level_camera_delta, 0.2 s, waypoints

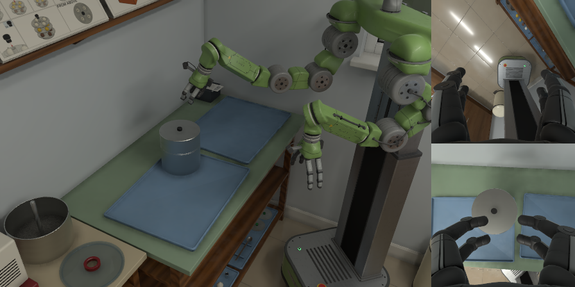R -97 836 1571, -37 91 16, 41 1 91, 45, tips 18 -30 131, 18 31 131, -18 30 131, -18 -30 131. L 337 949 1212, 0 100 0, -27 0 96, 126, tips 18 74 147, 18 -74 147, -18 -74 147, -18 74 147. Base. Camera 1177, 0 56 83, 100 -1 0

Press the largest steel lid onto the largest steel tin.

done
